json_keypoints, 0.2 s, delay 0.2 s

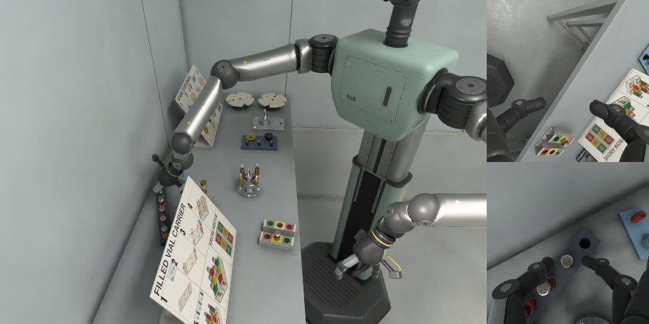R 654 -484 931, 22 -54 -82, -93 -36 -1, 36, tips 0 -28 145, 23 102 129, 0 26 146, -23 102 129. L 452 236 984, 43 -18 -88, 87 -18 46, 54, tips 0 37 133, 23 -102 129, 0 -35 134, -23 -103 129. Base. Camera 1001 470 1808, -49 -61 -62, -77 63 -1
{"right": {"points": [628.4, -419.8, 1029.0, 680.7, -473.9, 931.4, 628.3, -494.5, 930.9], "thumb": [0.0, -28.1, 145.2], "index": [23.0, 102.4, 129.2], "middle": [0.0, 25.9, 146.3], "ring": [-23.0, 102.1, 129.2]}, "left": {"points": [400.2, 258.0, 1089.9, 483.9, 229.4, 1000.8, 419.6, 243.0, 966.7], "thumb": [0.0, 36.7, 132.6], "index": [23.0, -102.2, 129.3], "middle": [0.0, -35.1, 134.1], "ring": [-23.0, -102.7, 128.9]}, "base": [0.0, 0.0, 0.000]}

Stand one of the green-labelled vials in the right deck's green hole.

{"right": {"points": [628.8, -419.8, 1015.6, 669.8, -478.4, 917.9, 639.9, -490.1, 917.6], "thumb": [0.0, -17.8, 144.2], "index": [23.0, 101.4, 130.2], "middle": [0.0, 14.8, 145.4], "ring": [-23.0, 102.0, 129.5]}, "left": {"points": [400.6, 258.3, 1089.7, 484.6, 229.7, 1000.7, 419.8, 243.4, 966.5], "thumb": [0.0, 37.3, 132.5], "index": [23.0, -102.5, 129.0], "middle": [0.0, -35.2, 134.0], "ring": [-23.0, -102.5, 129.0]}}
